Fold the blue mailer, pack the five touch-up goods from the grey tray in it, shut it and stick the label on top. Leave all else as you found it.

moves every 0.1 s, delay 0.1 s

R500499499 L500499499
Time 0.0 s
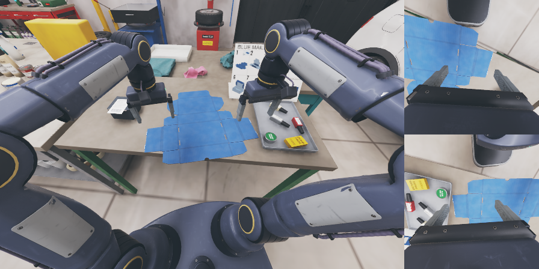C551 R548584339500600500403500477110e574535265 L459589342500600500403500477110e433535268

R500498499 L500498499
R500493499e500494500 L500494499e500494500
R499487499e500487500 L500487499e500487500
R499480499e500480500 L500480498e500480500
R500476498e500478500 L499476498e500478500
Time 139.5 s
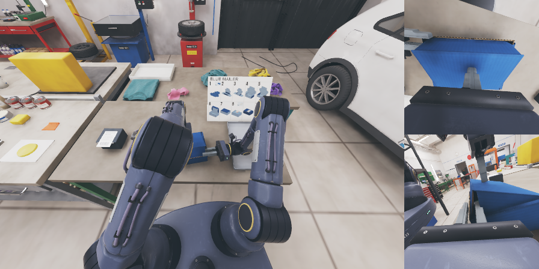C551 R502654344401500485485520597013e560577338 L475647354499600500401499485000e484552285

R504500496
R512500496
R527500499
R537499503 L499502498
R542499505 L499506496
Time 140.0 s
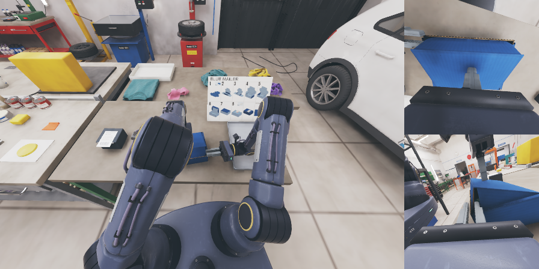C551 R509654343401500485485520597013e563577338 L475647354500600500401500485000e484552285

R533499504e524503494 L500512495
R519499502e520502494 L500518494
Re508501497 L499519495
L499518496
L499516497
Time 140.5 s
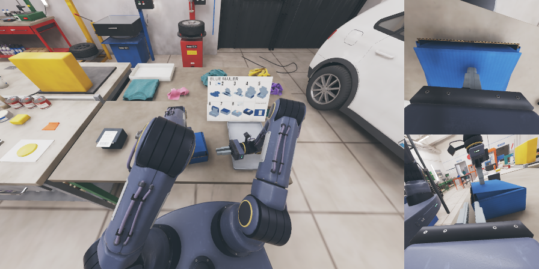C551 R520654345401500485485520597013e572578335 L475652352500600500401500485000e484553286

L499512498
L499509498e504506505
L499506499e504505504
L499505499e503504504
hold
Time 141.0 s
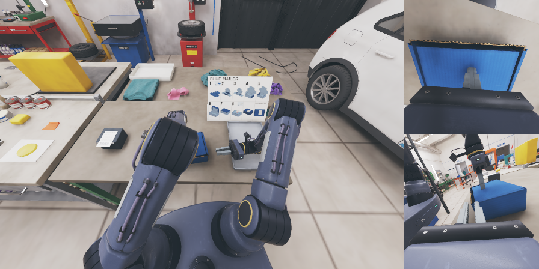C551 R520654345401500485485520597013e572578336 L475658352500600500401500485000e486555288

hold
hold
hold
R499493501491509498487 L499496498
R499487503483517496500 L495487498500501500526
R500484504480521494500 L476475496503505504500
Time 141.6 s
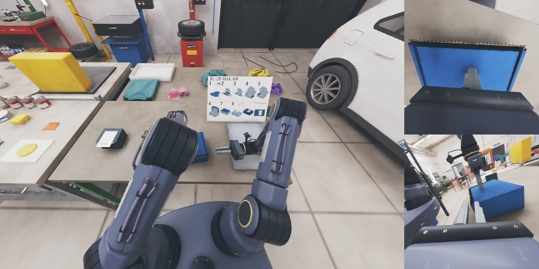C551 R520652346400501493493528596013e572577335 L475657351500600500401499485000e486555287

R500484504480521494500 L455468494507509508500
R500485504479522494500 L440471493510513511500e486478477
R500486504479521495500 L435481493512515513500
R500488505479521495500 L431489494513517515500
R498490506480521495500 L433494494513518516500
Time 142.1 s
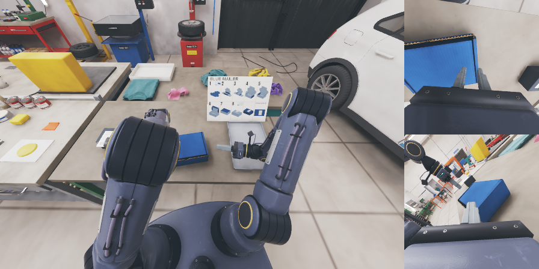C551 R521645349405514527530559575000e572560324 L450645349485598516401484503026e479545278

R496492507480522494500 L431496494513518516500
R495495508480521494500 L433497494513518516500
R492498510479521494500 L431497494514518516500
R490500512479521495500 L433497494514518516500
R490501512480521495500 L434496494514518516500
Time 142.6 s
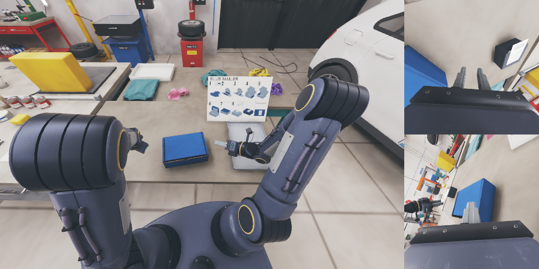C551 R518643354423538551558575532000e567545308 L416644347469584545415455526026e462538274

R490502512480521494500 L434495495514519517500
R490502511480521494500 L438494496516520518500e432504498
R490502511480521494500 L442493497517522519500e440511504
R491502511480521494500 L450494499518524520500e448518513
R491502510479521494500 L455493500519524520500e454525522
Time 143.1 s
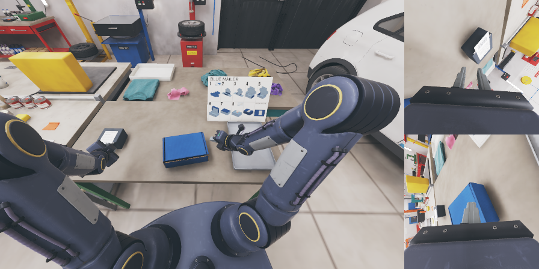C551 R513644360448564557568571481000e562538296 L384641345469557576446424536026e430538273

R491502509479521495500 L461494500518524520500e458532528
R492502509479522494500 L463494500518525521500
R491502508479521494500 L467494502518525521500
R491501508480521494500 L471494502518523519500
R491501507480521494500 L483496500513515512500
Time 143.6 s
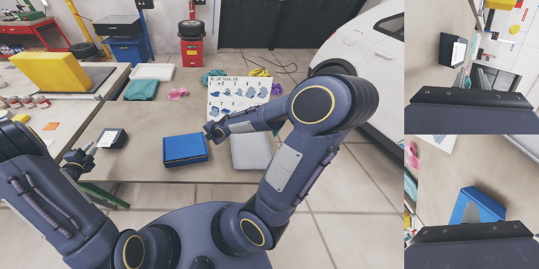C551 R509645365473585545559552438000e555536296 L367639346490526596487404524026e408554285

R490501506479521495500 L494498499506506505500
R490500506479521495500
R492500506479521495500
R490500506479521494500 L502499500500500500500
R490500506480520495500
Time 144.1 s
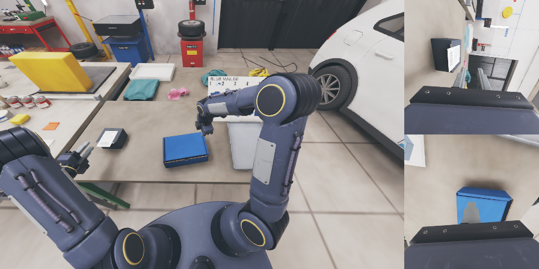C551 R503645369495599514529515406000e543541307 L362638346501514599501401514026e401562287

R493499503487514496500
R498499500 L501498499
R501499498499501500500
hold
hold
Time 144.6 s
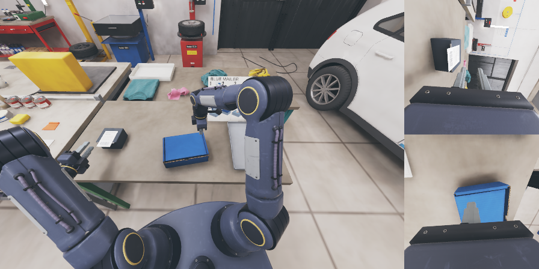C551 R500645370500600498514498401000e536546314 L362638346501514599501401514026e401562287

hold
hold
R502500499
R503500500
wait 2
L502498499
